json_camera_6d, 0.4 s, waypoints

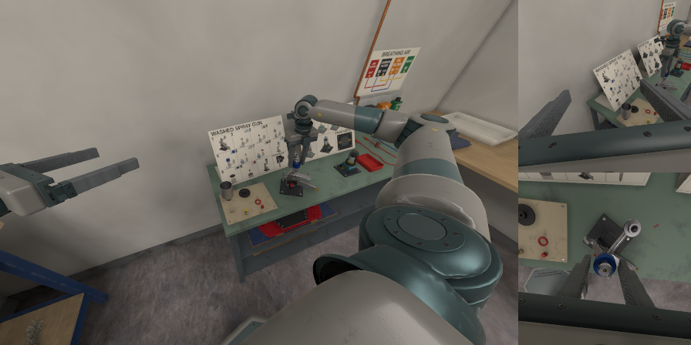R 170 -43 792, 0 74 68, 94 -23 25, 51. L -347 -32 403, 36 -40 84, 93 20 -30, 128. Camera 687, 0 -73 -68
{"right": {"position": [0.170, -0.043, 0.792], "rotation": [-0.341, -0.635, 0.693, 0.940, -0.233, 0.249], "gripper": 0.051}, "left": {"position": [-0.347, -0.032, 0.403], "rotation": [0.052, -0.892, -0.449, 0.932, 0.204, -0.298], "gripper": 0.128}}

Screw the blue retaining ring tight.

{"right": {"position": [0.170, -0.043, 0.792], "rotation": [-0.989, -0.100, 0.110, 0.148, -0.673, 0.724], "gripper": 0.051}, "left": {"position": [-0.346, -0.032, 0.403], "rotation": [0.051, -0.891, -0.451, 0.933, 0.204, -0.298], "gripper": 0.128}}
